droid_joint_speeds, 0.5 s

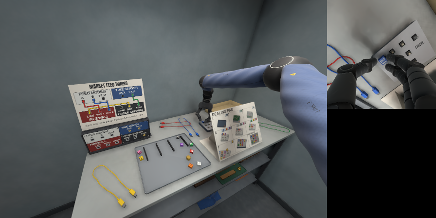R joints 111 17 -133 61 -68 34 -118, 998 -245 58, -1 -2 -100, -33 -94 2, 22, tips 0 -23 177, 15 22 178, -15 22 178. Torso joints 548. Base. Camera 149 7 593, 88 11 -46, 12 -99 0

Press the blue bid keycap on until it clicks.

[0.03, 0.00, 0.00, 0.00, -0.02, 0.02, -0.01, 0.85, 0.000, 0.000, 0.000, 0.000, 0.000, 0.000, 0.000, 0.000, 0.000, 0.000, 0.000, 0.000, 0.000]
